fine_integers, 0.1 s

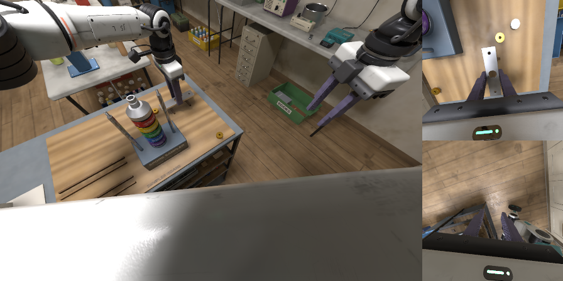R 378 -350 162, 0 0 -100, -100 -8 0, 50. L 588 89 67, 1 0 -100, 86 51 0, 36. Base. Head -6 60. Camera 136 -7 485, 49 -5 -87, -10 -99 0
37820,-34969,16160,23089,-21270,-27,5033,58796,8926,6652,15602,27211,41,3556,0,0,0,-1013,10509

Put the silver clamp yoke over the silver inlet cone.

37785,-34960,16151,23094,-21277,-14,5033,56552,9556,11352,15609,27241,13,2762,-1,4,2,-1010,10504
